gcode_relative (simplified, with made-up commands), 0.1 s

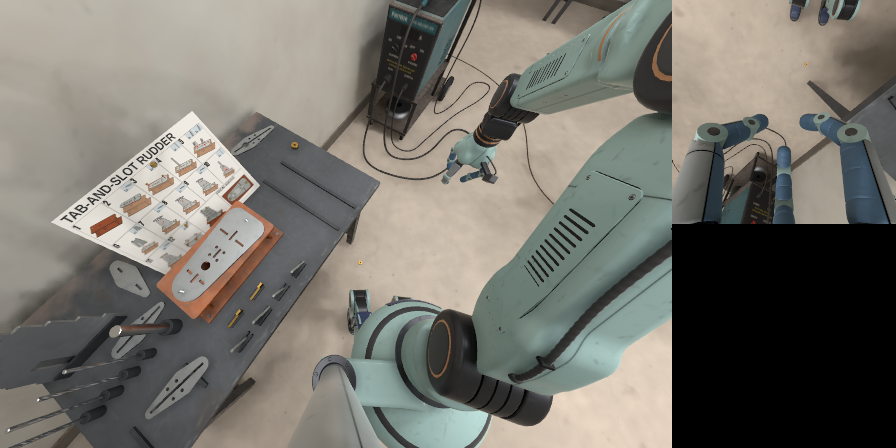R 425 -115 940, 0 0 -100, 35 94 0, 42, tips 0 -29 147, 25 15 147, -25 14 146. Base. Camera 29 213 1501, 37 2 -93, 5 -100 0

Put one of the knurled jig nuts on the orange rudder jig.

G91 G1 X-0.1 Y-0.1 Z-3.0
